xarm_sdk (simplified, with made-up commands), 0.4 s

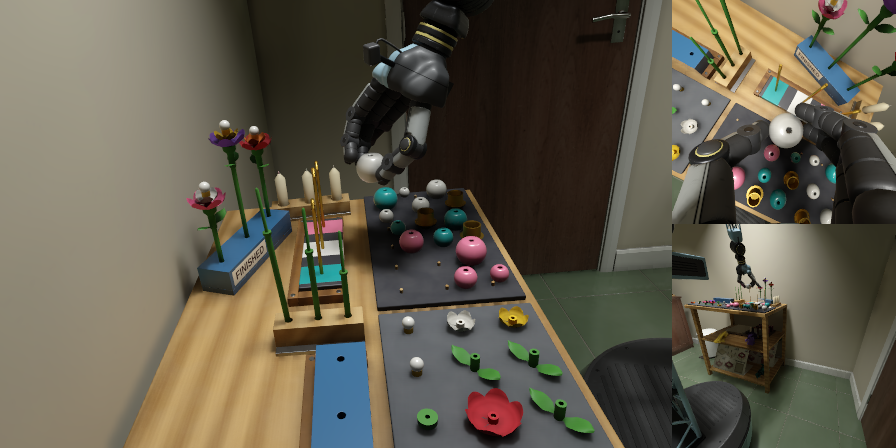R 685 193 982, 46 23 -86, 60 -79 11, 42, tips 0 -31 176, 30 22 176, 0 35 179, -30 102 174. Base. Camera 573 910 1252, 22 -86 -46, -97 -20 -10
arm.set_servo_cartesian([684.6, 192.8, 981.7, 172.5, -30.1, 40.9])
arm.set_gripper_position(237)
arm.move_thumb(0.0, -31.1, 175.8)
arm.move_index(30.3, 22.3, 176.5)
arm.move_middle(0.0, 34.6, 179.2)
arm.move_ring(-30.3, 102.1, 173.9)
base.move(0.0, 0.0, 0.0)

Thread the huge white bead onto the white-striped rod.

arm.set_servo_cartesian([707.2, 186.3, 1008.5, 172.0, -29.8, 33.4])
arm.set_gripper_position(153)
arm.move_thumb(0.0, -23.6, 174.2)
arm.move_index(30.3, 23.0, 176.5)
arm.move_middle(0.0, 21.3, 175.8)
arm.move_ring(-30.3, 108.0, 169.5)
